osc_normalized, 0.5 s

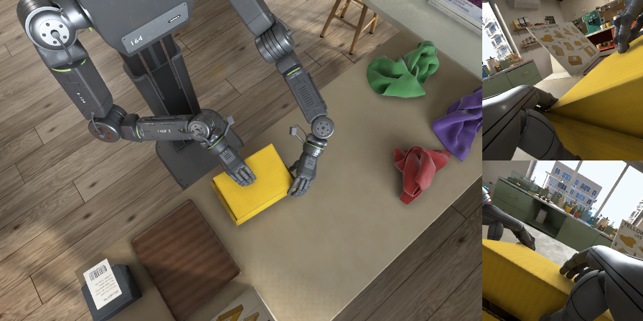R 494 -4 105, 33 24 -91, 94 -11 31, 60, tips 14 4 105, 18 76 105, 4 78 106, -10 78 102, -23 78 91. L 594 97 45, -7 -49 -87, -71 64 -30, 79, tips 13 7 104, 18 -84 105, 4 -86 105, -10 -87 102, -23 -85 87. Base. Camera 758 -172 944, -33 19 -92, 61 79 -6

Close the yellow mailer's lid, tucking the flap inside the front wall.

[-0.089, 0.006, -0.043, 0.043, 0.299, 0.000, -1.00, -0.008, -0.124, -0.008, 0.000, 0.079, -0.006, -0.002, 0.098, -0.006, -0.003, 0.101, 0.000, 0.001, 0.059, -0.027, 0.011, 0.012, 0.015, 0.000, 0.000, 0.000, -0.95, 0.000, 0.000, 0.000, 0.004, -0.007, 0.003, 0.000, 0.000, 0.000, 0.000, 0.000, 0.000, 0.000, 0.000, 0.000, 0.000, 0.000, 0.000]
